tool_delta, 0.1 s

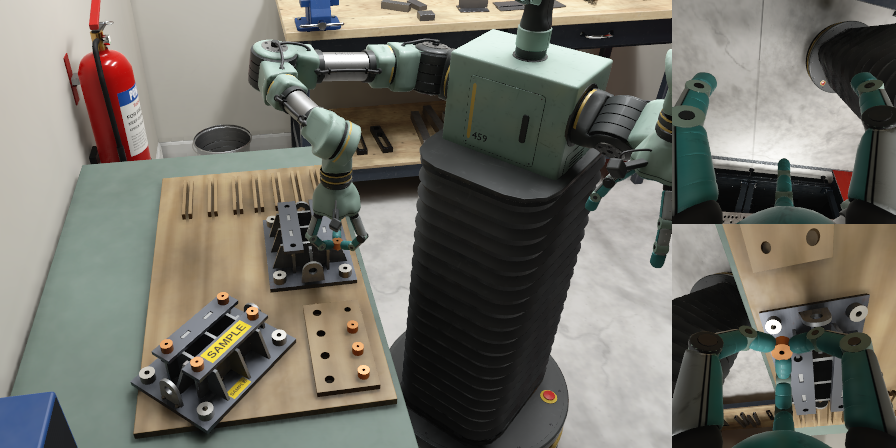R -3 789 991, 0 100 -1, -86 0 51, 15, tips 0 -18 132, 13 7 132, -13 7 133. L 458 567 761, 0 100 0, -76 0 65, 142, tips 0 82 147, 71 -41 147, -71 -41 147. Base. Camera 1753, 0 60 80, 100 1 0

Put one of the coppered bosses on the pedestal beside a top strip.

R458540489499499514485t500506497i489495493m512495492 L500500500500500500500 B500500500
